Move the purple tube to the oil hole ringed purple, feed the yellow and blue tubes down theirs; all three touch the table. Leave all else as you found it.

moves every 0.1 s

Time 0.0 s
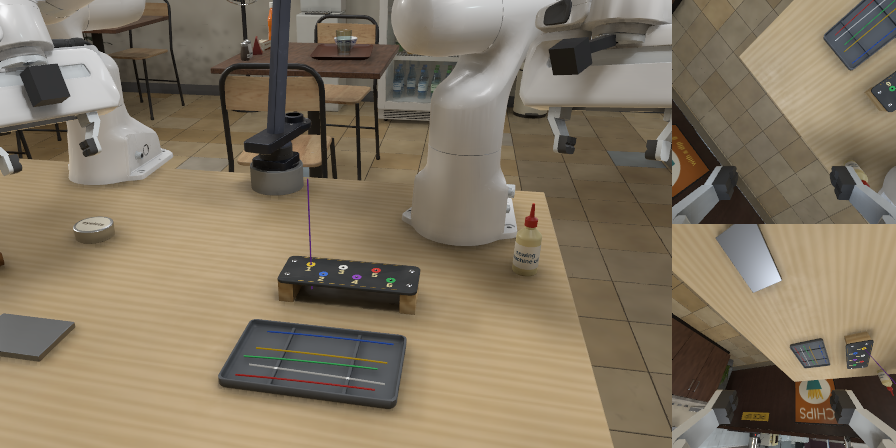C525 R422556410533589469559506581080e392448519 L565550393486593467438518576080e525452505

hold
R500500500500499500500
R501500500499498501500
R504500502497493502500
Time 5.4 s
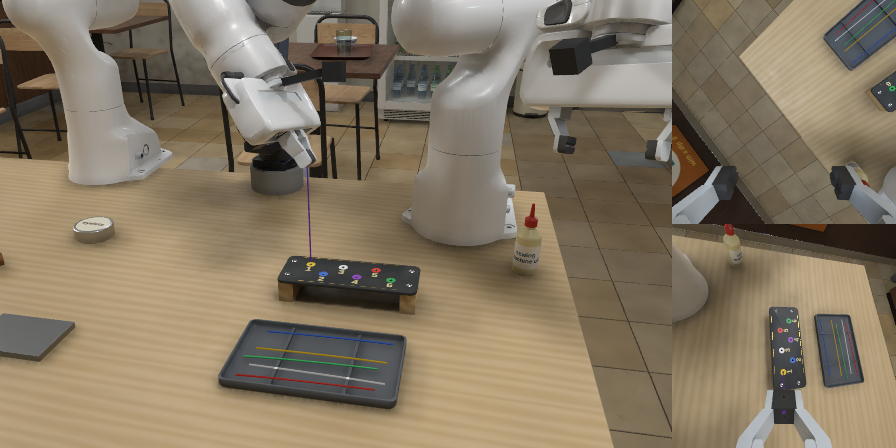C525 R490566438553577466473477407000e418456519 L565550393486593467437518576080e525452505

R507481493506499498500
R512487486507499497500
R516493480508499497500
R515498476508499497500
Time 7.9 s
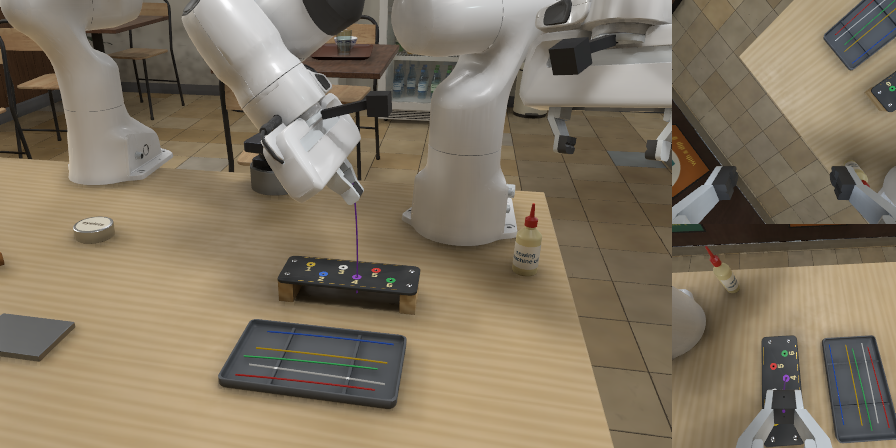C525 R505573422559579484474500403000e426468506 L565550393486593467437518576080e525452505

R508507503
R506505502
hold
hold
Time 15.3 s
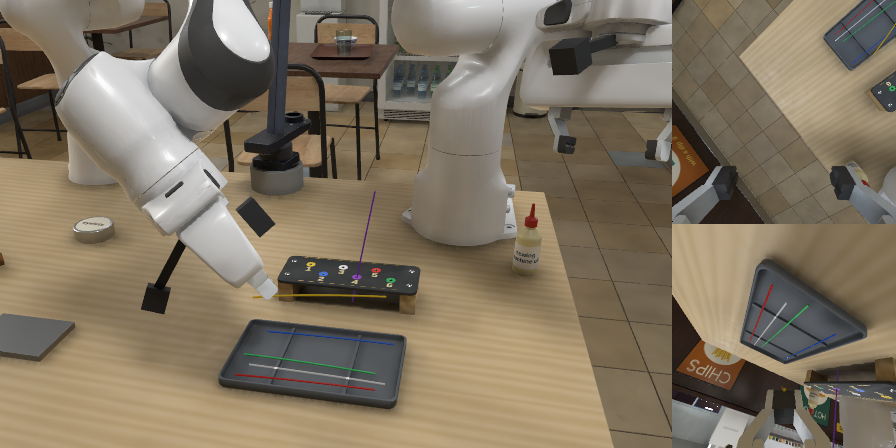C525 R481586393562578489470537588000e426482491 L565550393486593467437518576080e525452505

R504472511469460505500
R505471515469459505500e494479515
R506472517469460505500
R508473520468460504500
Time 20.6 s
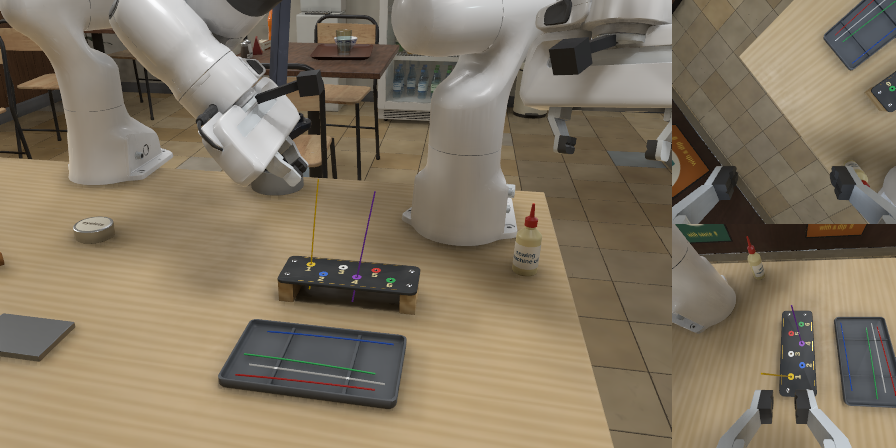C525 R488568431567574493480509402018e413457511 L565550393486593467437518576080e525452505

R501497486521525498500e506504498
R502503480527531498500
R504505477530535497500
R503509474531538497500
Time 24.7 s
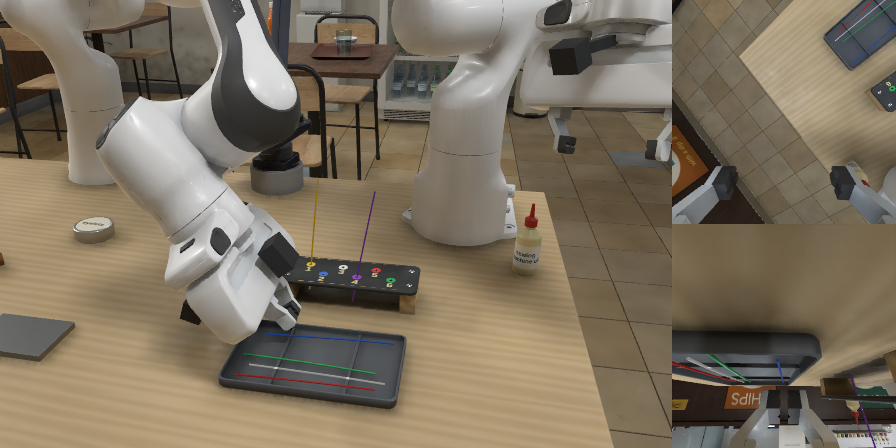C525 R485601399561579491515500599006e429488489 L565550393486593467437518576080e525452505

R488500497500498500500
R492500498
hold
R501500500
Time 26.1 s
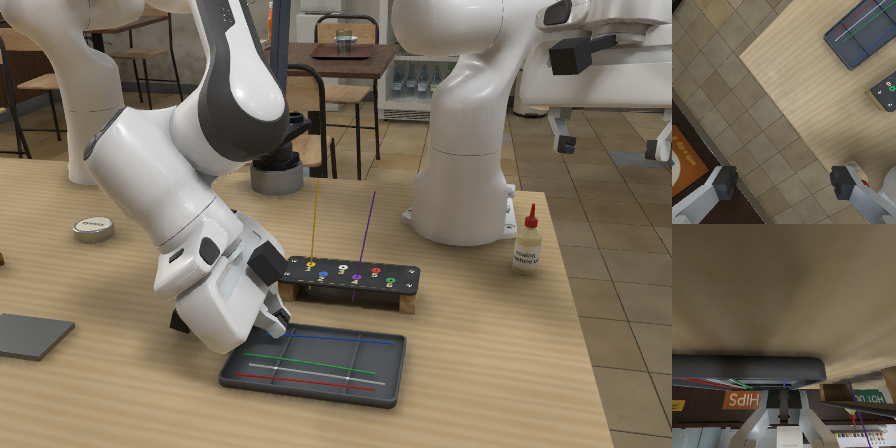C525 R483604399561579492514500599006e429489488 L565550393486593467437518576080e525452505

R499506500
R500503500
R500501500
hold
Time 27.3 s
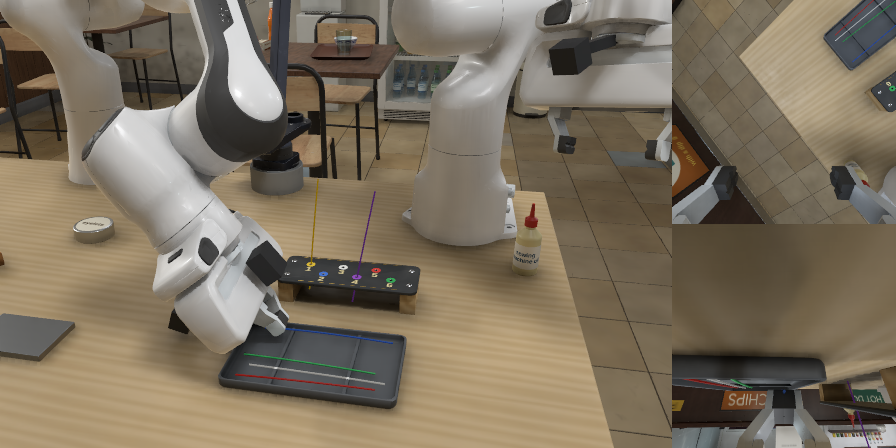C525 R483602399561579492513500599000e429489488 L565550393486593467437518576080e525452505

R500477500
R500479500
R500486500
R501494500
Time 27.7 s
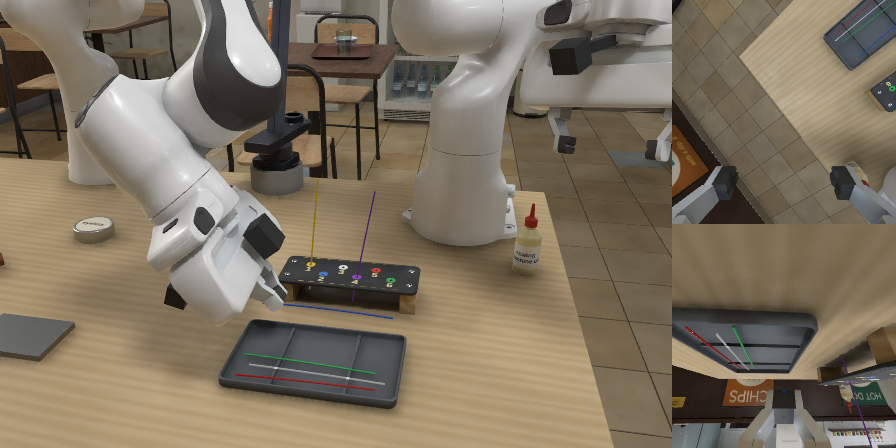C525 R483594399561579492513500599000e427483491 L565550393486593467437518576080e525452505

R501498500
hold
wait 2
R500499500
R500498500499499500500
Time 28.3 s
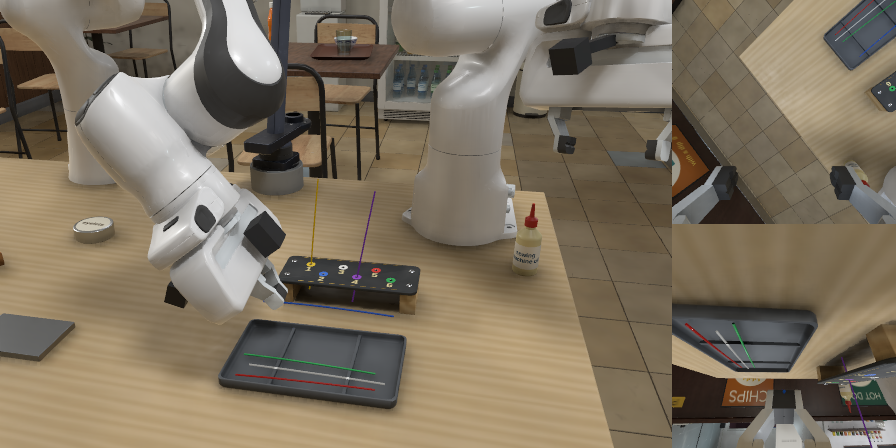C525 R483594399561579492513500599000e427483491 L565550393486593467437518576080e525452505

R499495500495495501500
R498492499491489501500
R498487499485480501500
R497483499478472502500e495490504
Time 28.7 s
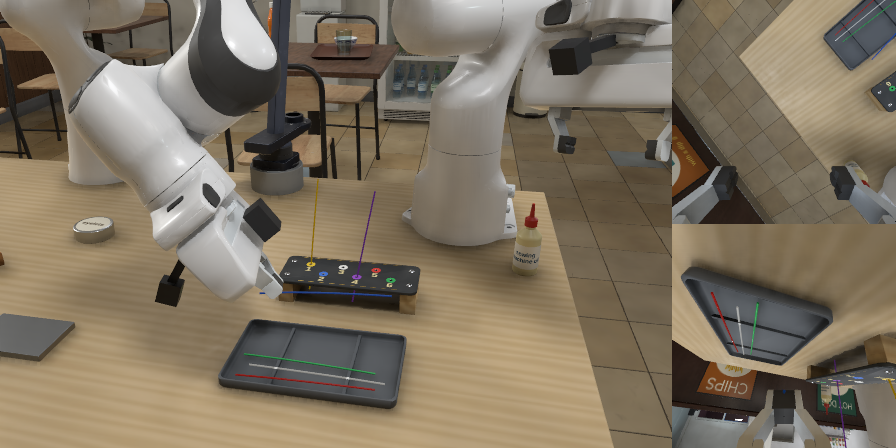C525 R482590398562578492489519598000e426481491 L565550393486593467437518576080e525452505

R498476500473466502500e493486507
R499472502469462502500e491483508
R500471504467461502500
R504471507467461502500
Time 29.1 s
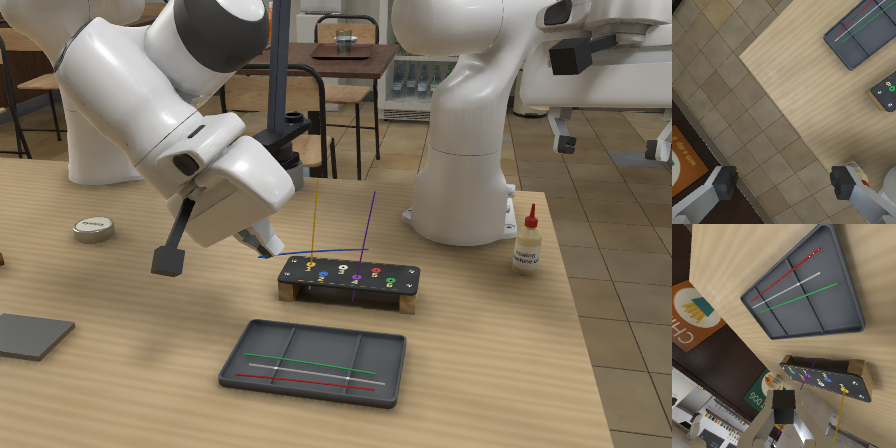C525 R482578400565575491441557557000e422474495 L565550393486593467437518576080e525452505

R507471510467461503500
R509472512466461503500
R512476515466462503500
R512479517466462503500
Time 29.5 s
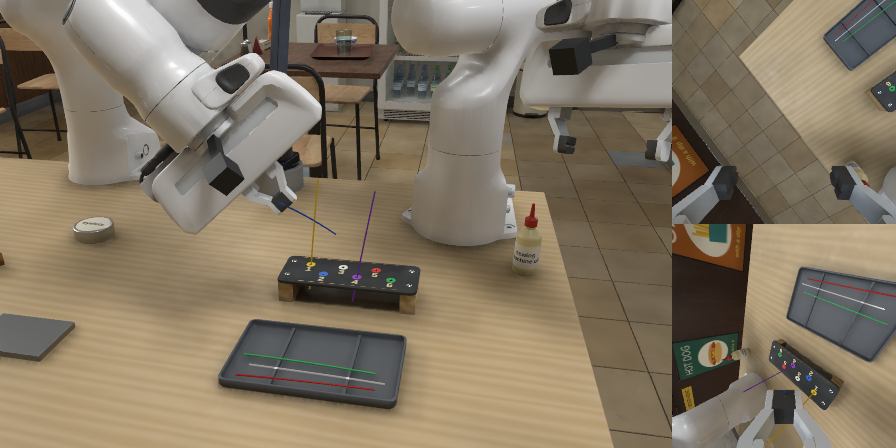C525 R486566406567574491426565480000e417466500 L565550393486593467437518576080e525452505

R515482520466462502500e497488514
R516485521465463502500
R518490524465463503500
R517494523466465503500
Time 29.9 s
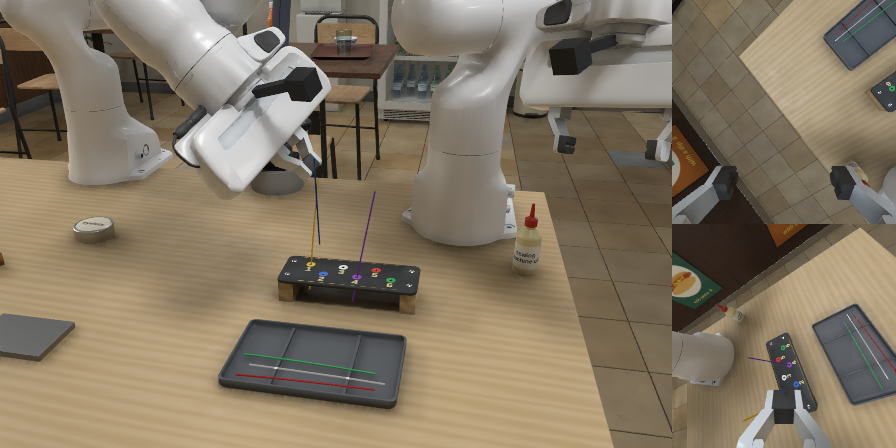C525 R493560415570571491456533416000e416461506 L565550393486593467437518576080e525452505

R515500521471470502500
R513505517476476501500
R508507512484483501500
R505507507491490501500
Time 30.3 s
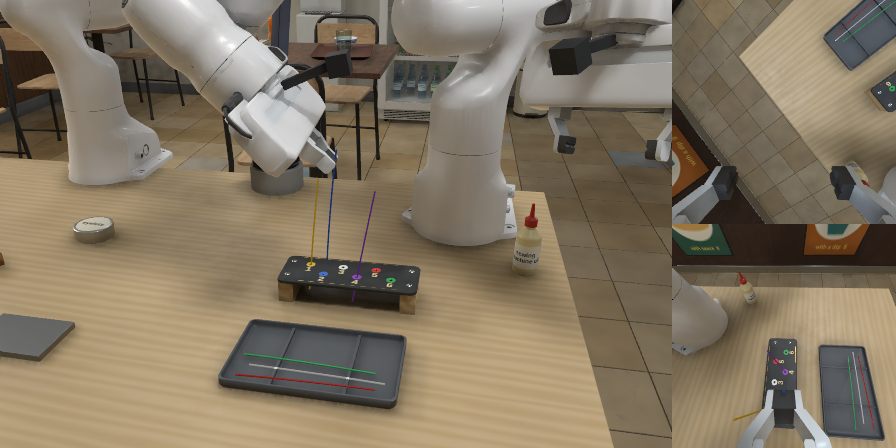C525 R498562422571570492487502401000e416461507 L565550393486593467437518576080e525452505

R502505503496496500500
R501503501
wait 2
R500500500
hold
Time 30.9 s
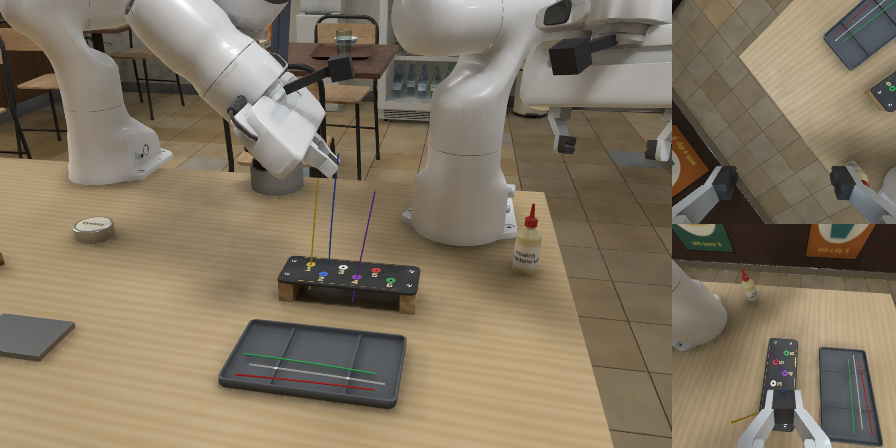C525 R498563422571569491488500401000e416461507 L565550393486593467437518576080e525452505

hold
R499500501
R498500501
R497501502
R497502502
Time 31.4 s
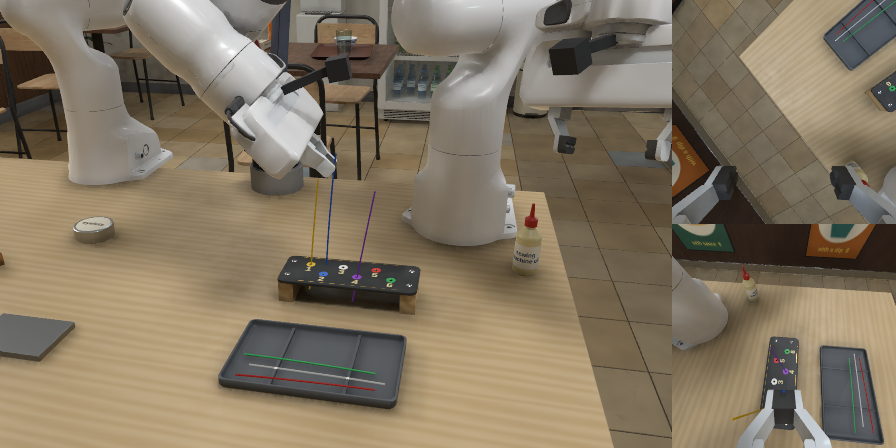C525 R497564423571569491488500401000e416461507 L565550393486593467437518576080e525452505

R497504502
R497507502
R498510501
R499510500
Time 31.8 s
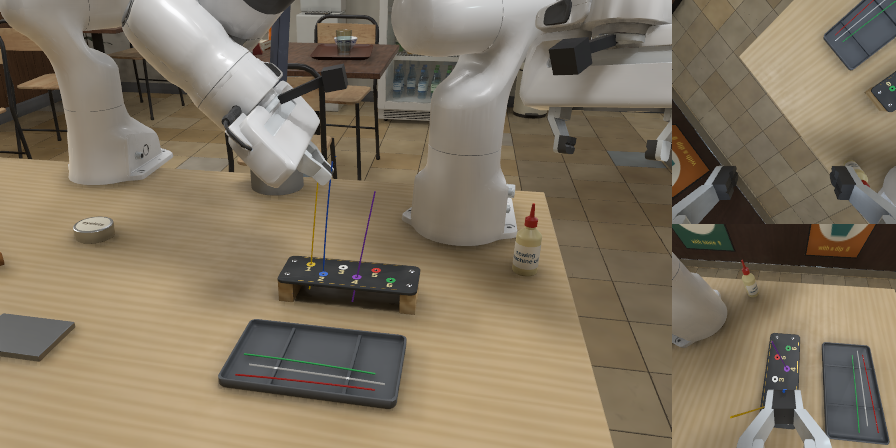C525 R496567424571569491488500401000e416461506 L565550393486593467437518576080e525452505

R499510500
R500510501
R500511501
R500511500
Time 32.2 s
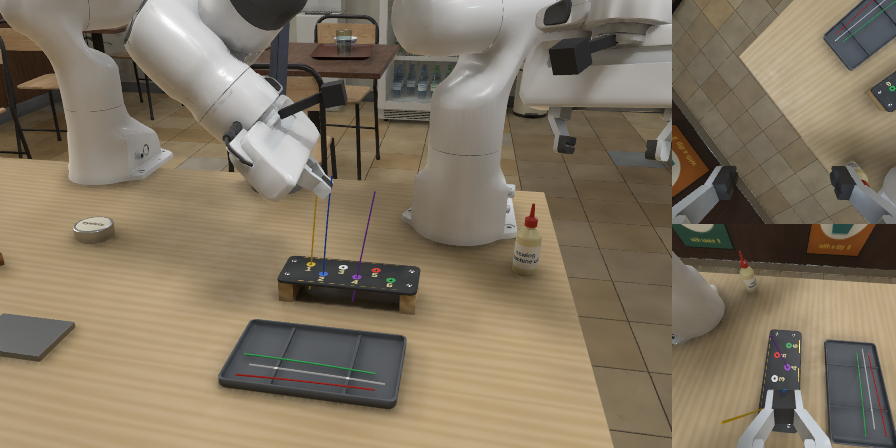C525 R496572424571569491488500401000e418463505 L565550393486593467437518576080e525452505

R499511500
R500510500
R500507500
R500505500
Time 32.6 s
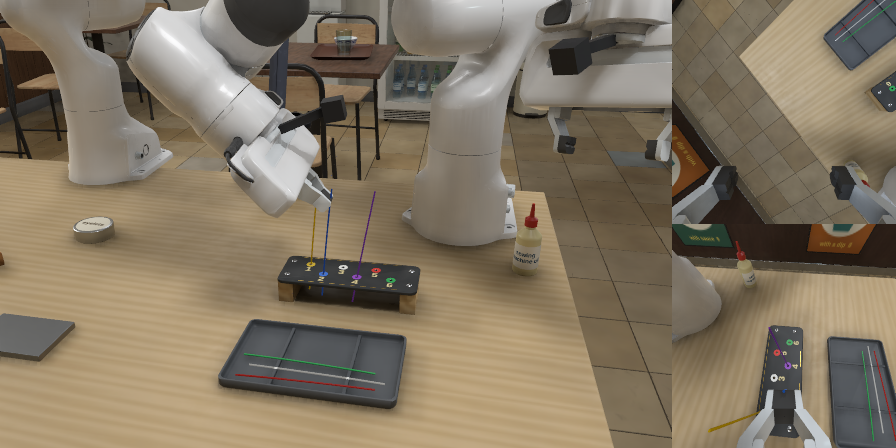C525 R496575424572569492488500401000e419465503 L565550393486593467437518576080e525452505

R500502500
hold
hold
R500500500500500500518
hold
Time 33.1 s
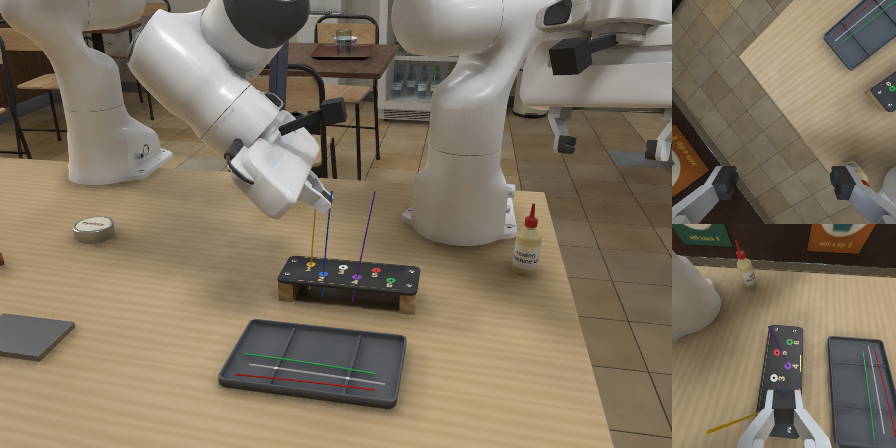C525 R496576424571569491488500401000e419465503 L565550393486593467437518576080e525452505

hold
hold
R500499500
R499495500
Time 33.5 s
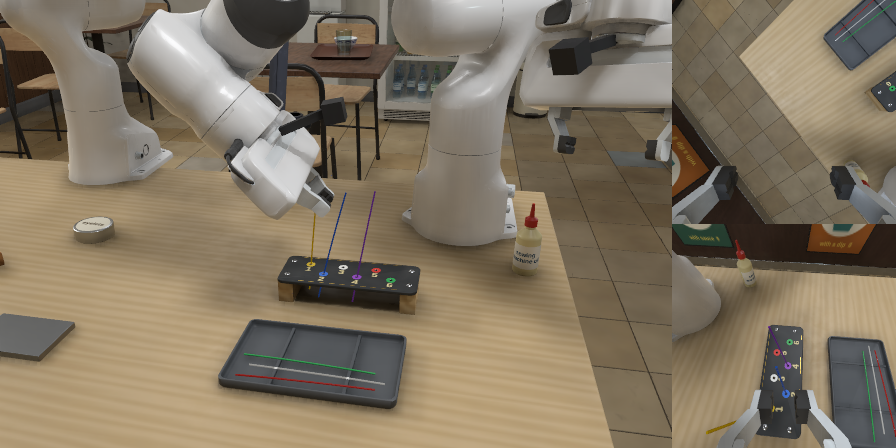C525 R496576424571569492488500401018e419465503 L565550393486593467437518576080e525452505

R499490500
R496481500
R491474501500500500540
R482470502500500500540
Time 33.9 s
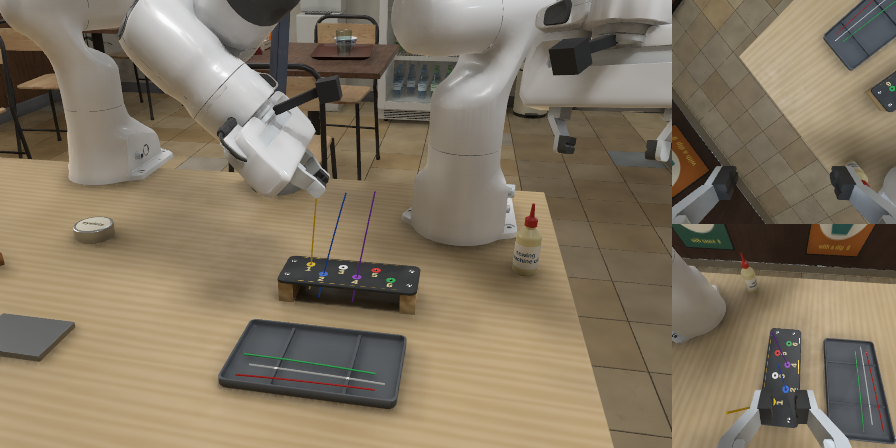C525 R494568424572569491488500401018e415461506 L565550393486593467437518576080e525452505

R474472503500500500540
R470479503500500500540
R472487504501500500540
R479495503
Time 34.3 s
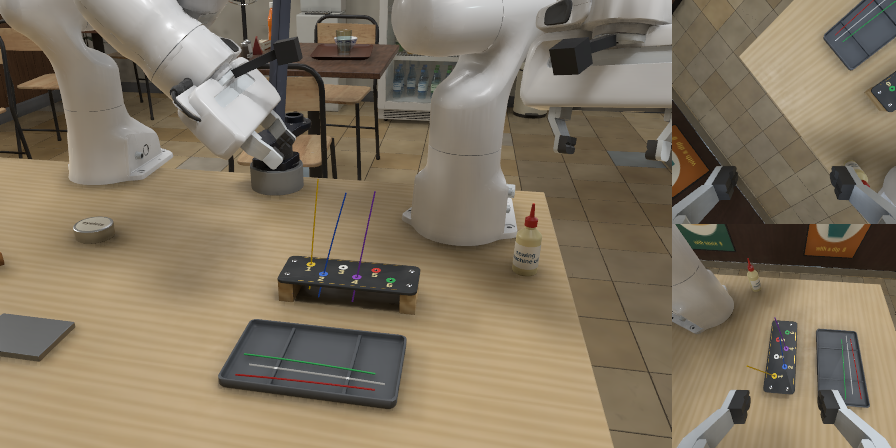C525 R482559426572569491488500401060e407454512 L565550393486593467437518576080e526452505

R487498501
R495501501500499501500
hold
hold
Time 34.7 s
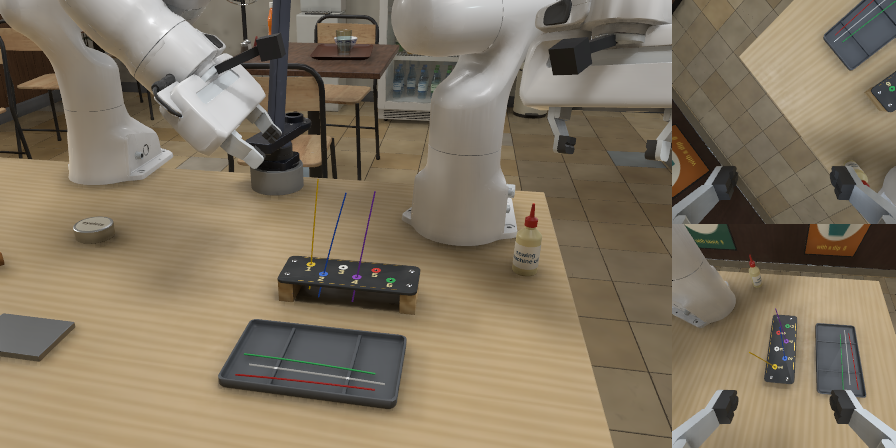C525 R479558426571570491488500401079e405453513 L565550393486593467437518576080e525452505

hold
hold
hold
hold
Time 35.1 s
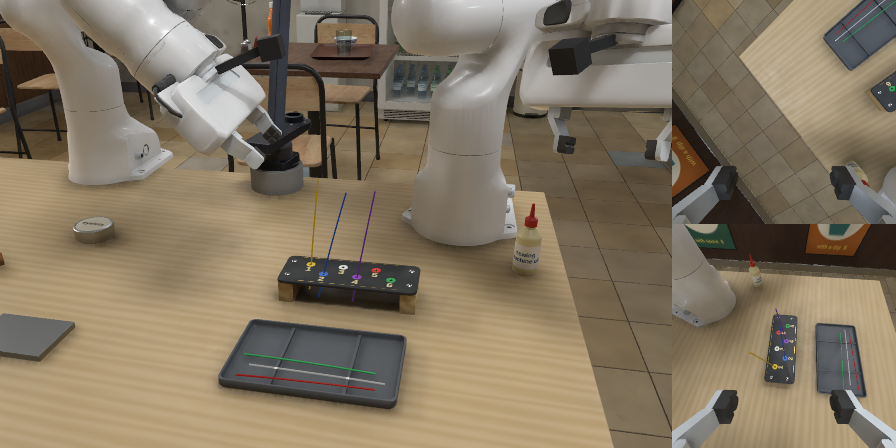C525 R479558426571570491488500401079e405453513 L565550393486593467437518576080e525452505

hold
hold
hold
hold
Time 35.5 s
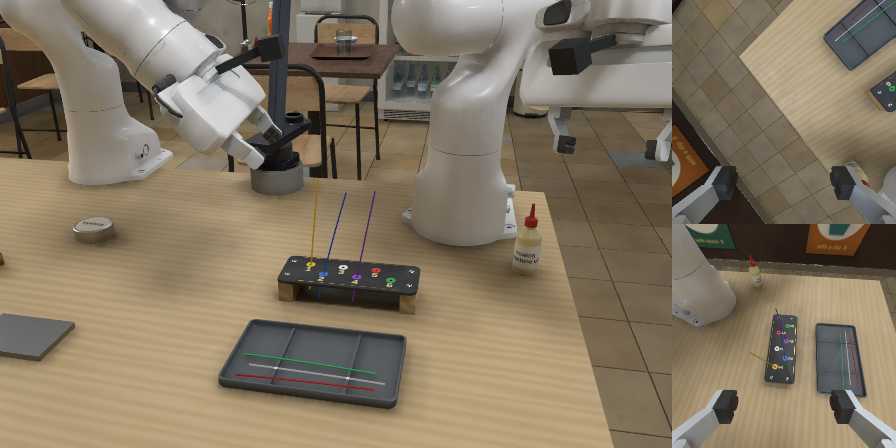C525 R479558426571570491488500401079e405453513 L565550393486593467437518576080e525452505

done
